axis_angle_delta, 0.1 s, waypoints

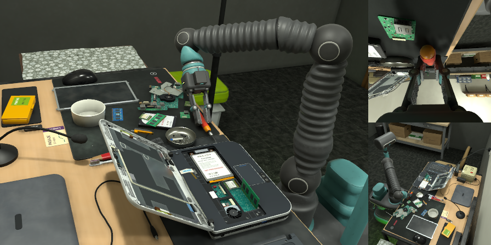R 359 -124 28, 5 70 -71, -100 7 0, 16. Camera 805 661 575, -38 -76 -53, -91 40 8

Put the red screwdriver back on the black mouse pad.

position: 0.0 0.1 -0.6; rotation: 0.57 0.78 -0.23 0.1; gripper: 4.0
